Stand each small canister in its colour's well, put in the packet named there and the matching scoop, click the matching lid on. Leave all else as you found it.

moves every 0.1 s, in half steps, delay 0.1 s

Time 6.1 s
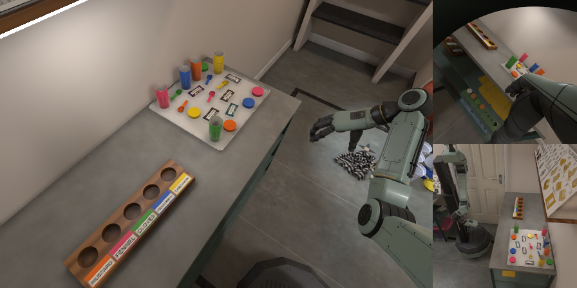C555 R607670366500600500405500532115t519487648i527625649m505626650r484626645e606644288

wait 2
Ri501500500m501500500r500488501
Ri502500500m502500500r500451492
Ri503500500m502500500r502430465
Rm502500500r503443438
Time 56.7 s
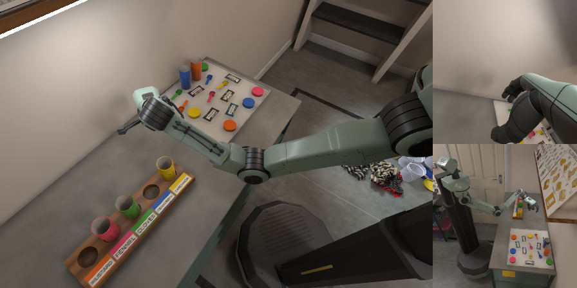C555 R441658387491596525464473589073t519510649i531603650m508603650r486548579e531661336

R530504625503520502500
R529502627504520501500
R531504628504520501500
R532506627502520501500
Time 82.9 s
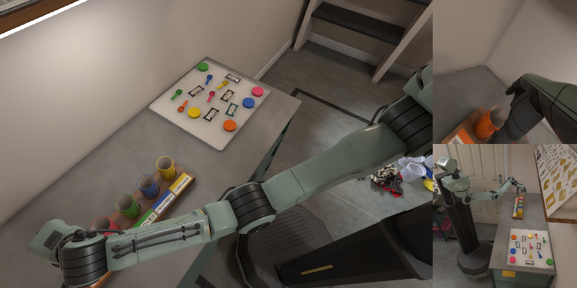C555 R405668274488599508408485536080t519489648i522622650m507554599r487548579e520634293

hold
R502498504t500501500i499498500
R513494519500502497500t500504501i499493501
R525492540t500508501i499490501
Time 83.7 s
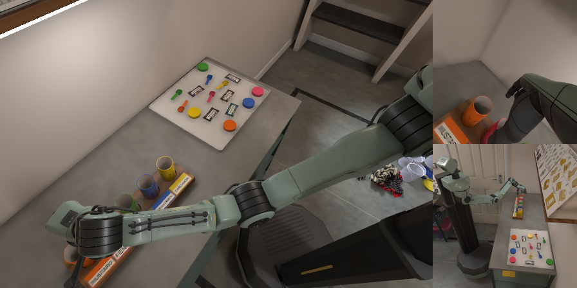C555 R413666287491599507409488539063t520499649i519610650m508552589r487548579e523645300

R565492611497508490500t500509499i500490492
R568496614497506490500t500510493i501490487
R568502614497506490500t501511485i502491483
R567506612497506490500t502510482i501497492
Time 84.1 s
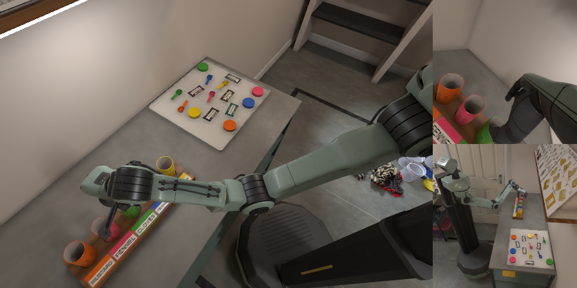C555 R427664311496600505411494544042t520513647i520595642m508552589r487548579e528657312

R567508612496506492500t501504490i501498495
R567510615497506493500t500501497i500500499
R567512615497504493500t500502500i501497498m500500499r500500499
R567512612497504493500t500501498i500500499m500501500r500500501
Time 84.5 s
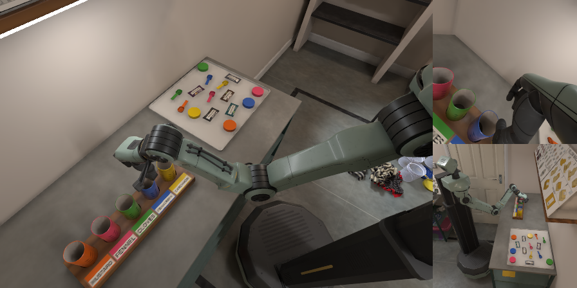C555 R442666335500600502412499548030t521521631i522590631m508552589r487548579e535666325

R568514611498504496500t500501500i500499500r500500501
R568516614498504496500t501500498i500501500m500500501
R568516614498504496500
R567516612497502498500t500500498
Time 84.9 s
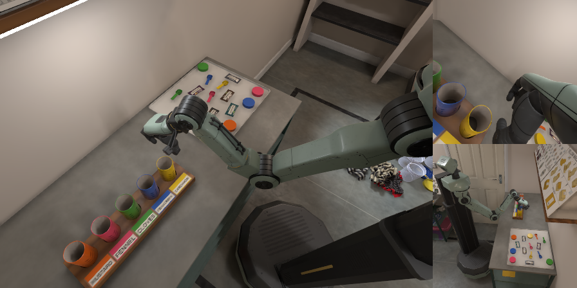C555 R457669360503600500414502550029t522523630i522589631m508553589r487548580e543673338

R568520611498502499500
R568522608498502499500
R568524608
R566526610500502500500
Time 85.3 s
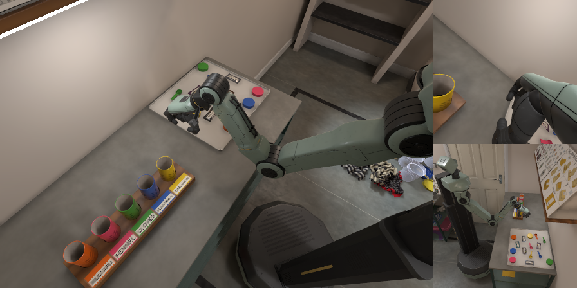C555 R471673381503600498414503551029t522523629i522590631m508552590r487548580e553677351

R566528607
R567534605502502501500
R565540604
R562546602503500502500
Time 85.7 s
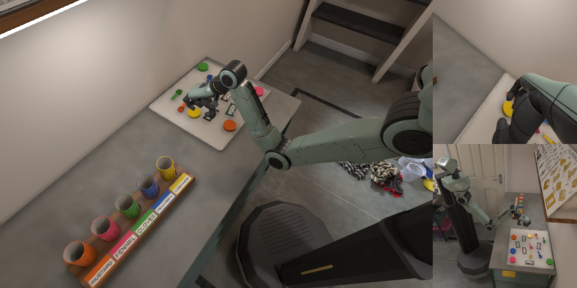C555 R487680408502600498415503552029t522523629i522590631m508552590r487548580e564681360

R554550589
R544552569503500502500
R529546546
R514536522
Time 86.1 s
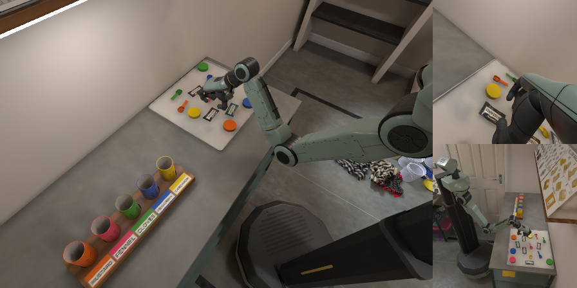C555 R499691428501600499415501552029t522523629i522590631m508552590r487548580e574683365

R504522508
R502510501
hold
hold
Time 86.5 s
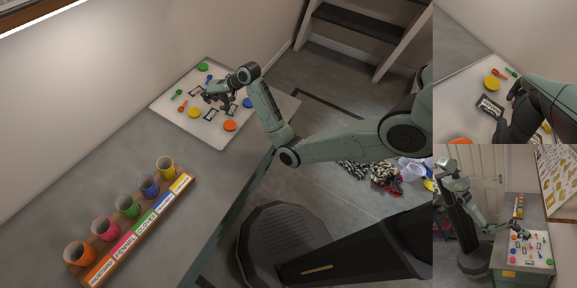C555 R501696431501600499415501552029t522523629i522590631m508552590r487548580e576684364

R497510500
R494520501502498501500
R493532503502496501500
R493538503502496501500
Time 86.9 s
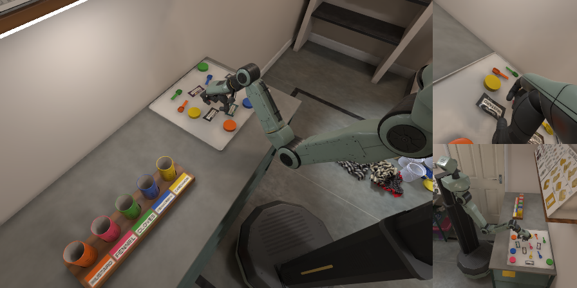C555 R501698431500600500414500551029t522523629i522590631m508552590r487548580e577685364

R496534502
R497524500
R500512500
hold
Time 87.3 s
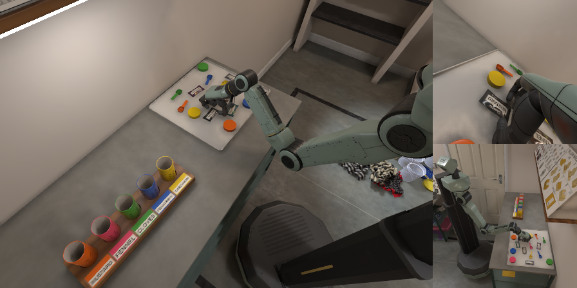C555 R500705432500600501413500550029t522523629i522590631m508552590r487548580e578686362

hold
hold
R500500500
R500502500
R500506500
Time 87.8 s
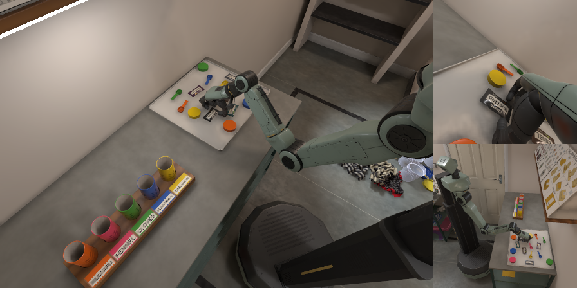C555 R500706432500600501413500550029t522523629i522590631m508552590r487548580e578686362

R500506500
R500508500
R500510500
R500500500
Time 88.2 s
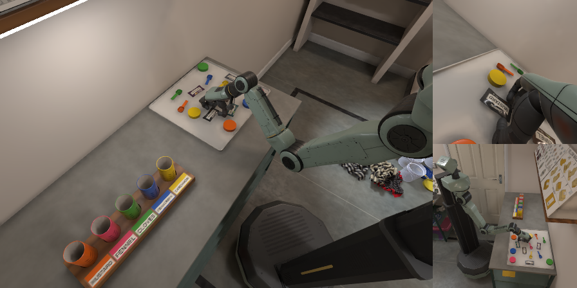C555 R500707432499600501413499550029t522523628i522589630m508552590r487548580e579686361

hold
hold
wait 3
Rt501501500i500499500
R501502498t501505500i501495500
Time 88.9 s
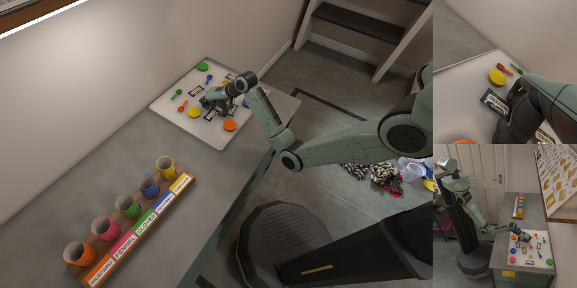C555 R500706432500600501413499550029t522523628i522589630m508552590r487548580e579686361

Ri500495500
Rt500504500i500495500
R500500500t500503500i500496500
Rt500503500i501496500
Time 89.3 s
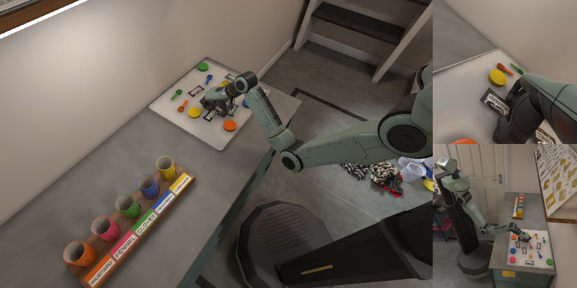C555 R500707432500600501413499550021t522528628i523584630m508552590r487548580e579686361

Rt500503500i500496500
Rt500503500i500496501
Rt500503500i500496501
Rt500503500i501495500
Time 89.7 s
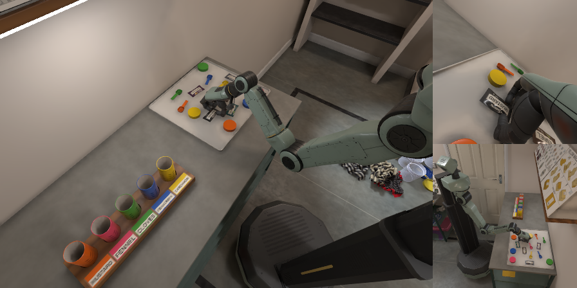C555 R500706432500600501413499550016t522531629i523580631m508552590r487548580e579686361

Rt500503500i501495500
Rt500503500i501495500
Rt500503500i500495500
Rt500503500i500495500
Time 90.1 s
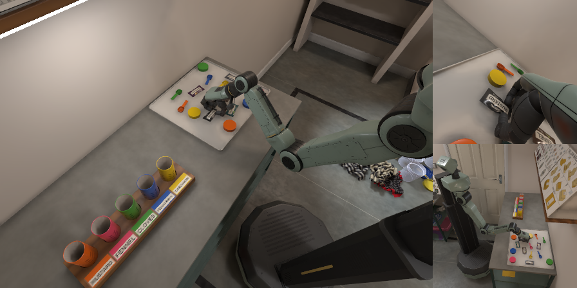C555 R500706432500600501413500550010t522534629i524575631m508552590r487548580e579686361

Rt500504500i501495500
Ri501494500
Rt500504499i501494499
Rt500504499i500500499
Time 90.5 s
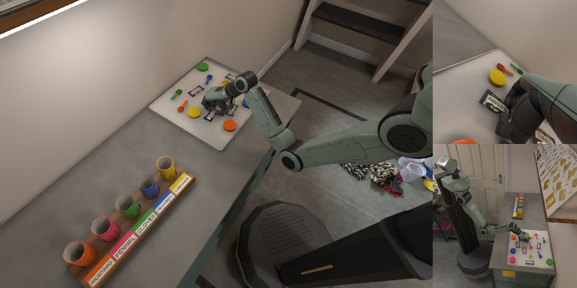C555 R500706432500600501413499550006t522537629i524571631m508552590r487548580e579686361

Rt500504499
Rt500505500
Rt500505500
Rt500505500
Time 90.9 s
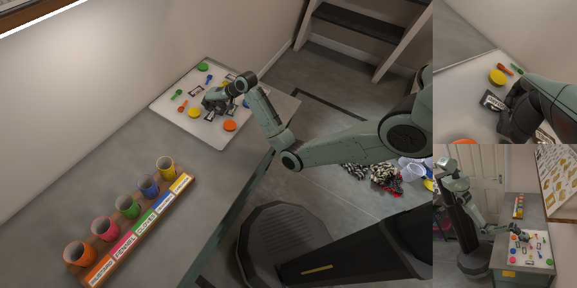C555 R500707432500600501413500550002t522541629i524572631m508552590r487548580e579686361

Rt500505499
hold
Rt501504499
Rt501504500
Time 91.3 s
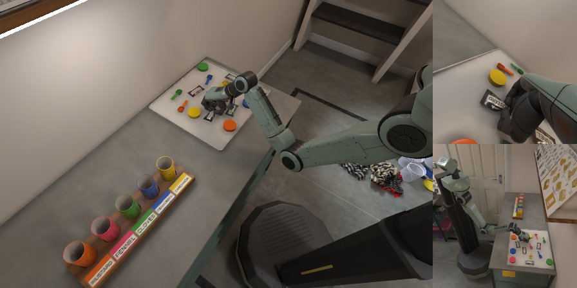C555 R500707432500600501413500550000t522544629i524572631m508552590r487548580e579686361

hold
Rt500504500
Rt500505499
hold
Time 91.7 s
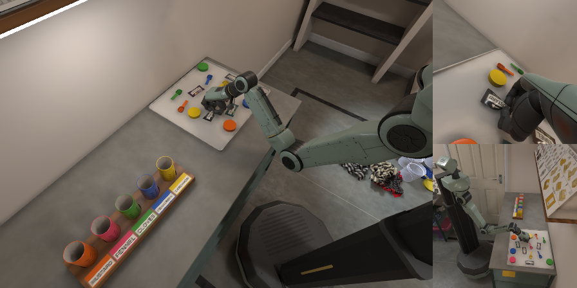C555 R500706432500600501413500550000t522547630i524572631m508552590r487548580e579686361

Rt500501499
Rt500502498i500496499m500500498r500500498
Rt501505496i501494497m500499496r500500496
Ri501493497
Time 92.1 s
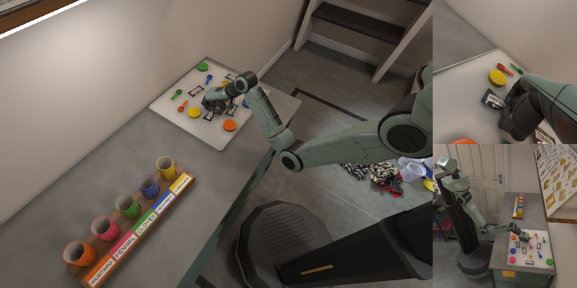C555 R500707432500600501413500550000t522547629i524572631m508552589r487548579e579686361

R500498500m500500496r500500496
R500482500m500500496r500500497
R498460496m500500496r500500497
R490436483m500500496r500501497
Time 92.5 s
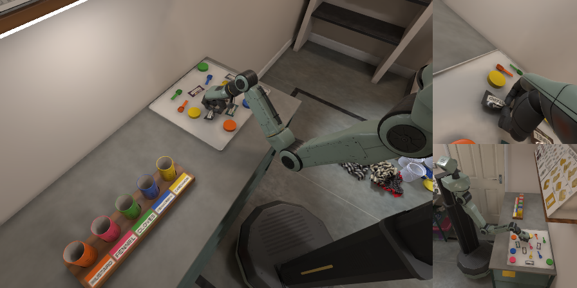C555 R500704432500600501413499550000t522549628i524569630m508552583r487548574e578686362

R477418466m500500496r500501497
R462416443m500500496r500501497
R449424421498498499500m500501497r500501497
R440432409
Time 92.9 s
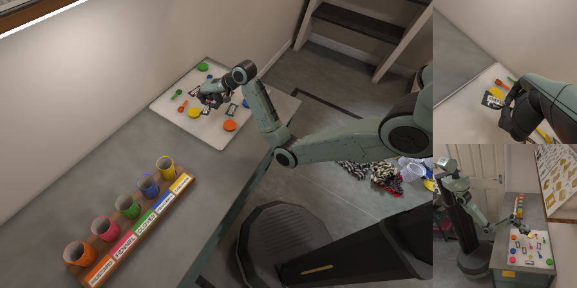C555 R494687422500600501413499550000t522549627i524569630m508552578r487550570e572683363

R438440405501496498500m500502498r500501498
R434448400510486493500r500502499
R433454395521474485500
R431458391528462481500
